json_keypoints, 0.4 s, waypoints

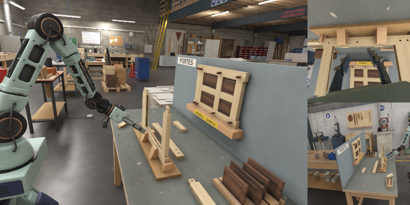R 546 156 149, 81 -10 -58, -4 97 -23, 62. Base. Camera 334 -673 564, 31 90 -30, 95 -31 4
{"arm": {"points": [449.3, 168.0, 218.5, 548.1, 116.1, 158.4, 544.7, 195.5, 139.7]}, "base": [0.0, 0.0, 0.000]}

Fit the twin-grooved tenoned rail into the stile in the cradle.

{"arm": {"points": [468.1, 61.4, 207.3, 559.9, 4.7, 140.7, 547.8, 79.5, 110.3]}, "base": [0.1, 0.1, 0.000]}
